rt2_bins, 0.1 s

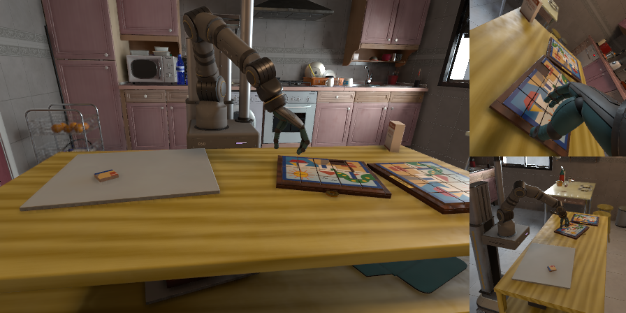R 469 200 885, -3 -10 -99, 40 91 -10, 51, tips 12 7 105, 18 71 105, 3 71 105. Base. Camera 1123 -36 1095, -93 12 -33, 12 99 2

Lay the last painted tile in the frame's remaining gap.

0 130 107 128 130 128 122 93 128 128 128 128 128 128 128 128 128 128 128 128
